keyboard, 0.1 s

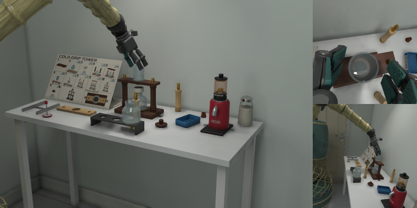R -89 383 1880, 41 87 28, 57 -1 -82, 75. Camera 631, 0 30 96, 100 0 0

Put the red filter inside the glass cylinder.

> a15 r10 s5 x38
